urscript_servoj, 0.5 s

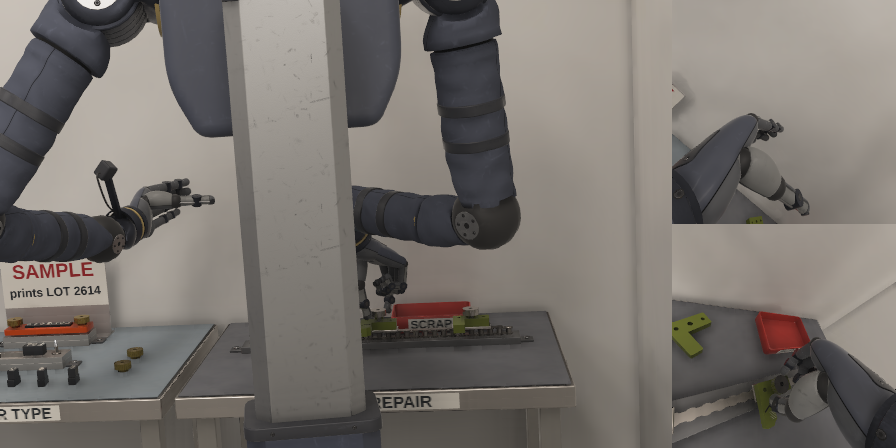R joints 3 9 -41 97 -28 -94 91, 414 -132 65, 1 0 -100, 63 -78 0, 19, tips 15 23 124, 16 71 126, 7 43 74, -10 40 66, -22 39 59. L joints -16 37 -20 106 16 20 98, 457 160 277, 39 -92 6, -91 -40 -11, 96, tips 15 12 123, 21 -106 124, 4 -106 125, -13 -107 122, -28 -104 102. Torso joints 930. Camera -1419 21 527, 98 -5 -17, -6 -100 -6
servoj([0.0485, 0.1643, -0.7169, 1.6960, -0.4910, -1.6355, 1.5815]) # right
rq_move(205) # right
set_thumb([0.015, 0.023, 0.124]) # right
set_index([0.016, 0.071, 0.126]) # right
set_middle([0.007, 0.043, 0.074]) # right
set_ring([-0.010, 0.040, 0.066]) # right
set_little([-0.022, 0.039, 0.059]) # right
servoj([-0.2789, 0.6415, -0.3439, 1.8502, 0.2753, 0.3450, 1.7127]) # left
rq_move(0) # left
set_thumb([0.015, 0.012, 0.123]) # left
set_index([0.021, -0.106, 0.124]) # left
set_middle([0.004, -0.106, 0.125]) # left
set_ring([-0.013, -0.107, 0.122]) # left
set_little([-0.028, -0.104, 0.102]) # left
set_torso([0.930])

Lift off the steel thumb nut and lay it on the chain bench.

servoj([0.0539, 0.1554, -0.7179, 1.6872, -0.4933, -1.6493, 1.5804]) # right
rq_move(224) # right
set_thumb([0.015, 0.027, 0.124]) # right
set_index([0.015, 0.065, 0.125]) # right
set_middle([0.007, 0.044, 0.073]) # right
set_ring([-0.010, 0.040, 0.065]) # right
set_little([-0.021, 0.039, 0.059]) # right
servoj([-0.2788, 0.6420, -0.3441, 1.8495, 0.2755, 0.3463, 1.7133]) # left
